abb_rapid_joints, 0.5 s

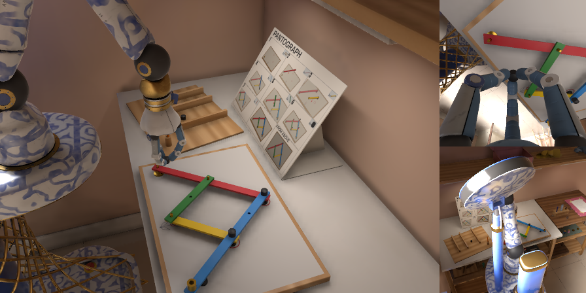R joints -13 20 -35 130 20 35 24, 383 -111 122, 0 0 -100, 47 -88 0, 12, tips 0 -14 146, 13 7 146, -12 6 147. Torso joints 533. Base. Camera 304 -838 705, 23 76 -61, 95 -30 -2
MoveAbsJ [-12.6,20.4,-35.3,129.6,20.2,35.2,24.3], vmax, fine, tool0;
g_MoveTo 11.8;
Set_thumb [0.0,-13.5,146.3];
Set_index [12.8,7.1,146.3];
Set_middle [-12.0,6.2,146.8];
Set_torso [532.7];
Set_base [0.0,0.0,0.0];

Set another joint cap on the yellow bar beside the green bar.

MoveAbsJ [8.3,26.8,-29.9,123.1,22.4,35.7,-12.3], vmax, fine, tool0;
g_MoveTo 0.0;
Set_thumb [0.0,-5.5,142.7];
Set_index [1.6,0.5,140.0];
Set_middle [-0.7,-0.2,140.3];
Set_base [0.2,-0.1,0.0];
